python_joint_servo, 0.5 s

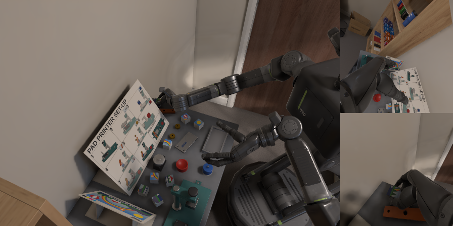R joints 38 32 -27 77 -14 -98 142, 569 -490 835, 59 -34 -73, -51 -86 0, 19, tips 15 22 124, 15 69 126, 6 44 75, -10 41 66, -21 39 60. L joints 92 36 -66 126 -143 90 -13, 512 48 1199, 65 -72 -23, -65 -69 32, 96, tips 15 12 123, 21 -106 124, 4 -106 125, -13 -107 122, -28 -104 102. Torso joints 278. Base. Camera 753 460 1903, -16 -61 -77, -96 28 -3
right.servo_j([0.668, 0.562, -0.469, 1.341, -0.241, -1.702, 2.471])
right.gripper.move(0.019)
right.move_thumb(0.015, 0.022, 0.124)
right.move_index(0.015, 0.069, 0.126)
right.move_middle(0.006, 0.044, 0.075)
right.move_ring(-0.010, 0.041, 0.066)
right.move_little(-0.021, 0.039, 0.060)
left.servo_j([1.611, 0.632, -1.158, 2.198, -2.492, 1.568, -0.234])
left.gripper.move(0.096)
left.move_thumb(0.015, 0.012, 0.123)
left.move_index(0.021, -0.106, 0.124)
left.move_middle(0.004, -0.106, 0.125)
left.move_ring(-0.013, -0.107, 0.122)
left.move_little(-0.028, -0.104, 0.102)
torso.move(0.278)
base.move(0.000, 0.000, 0.000)

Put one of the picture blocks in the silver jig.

right.servo_j([0.678, 0.575, -0.459, 1.381, -0.231, -1.732, 2.438])
right.gripper.move(0.002)
right.move_thumb(0.019, 0.061, 0.109)
right.move_index(0.022, 0.031, 0.108)
right.move_middle(0.006, 0.044, 0.069)
right.move_ring(-0.010, 0.040, 0.061)
right.move_little(-0.020, 0.040, 0.056)
